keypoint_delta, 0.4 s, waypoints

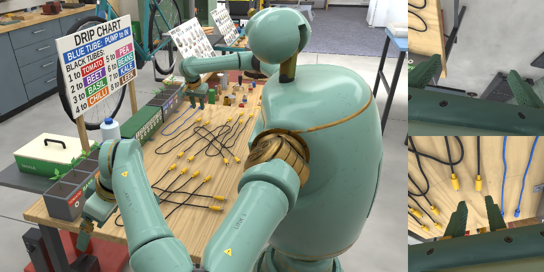R -36 606 1347, 13 95 29, -93 1 38, 30. L -241 525 540, -40 90 14, -31 1 -95, 110. Base. Camera 692, -1 49 87, 100 2 0

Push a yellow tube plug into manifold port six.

R492521519507502484516501501 L500500500500501500500501500 B500500500
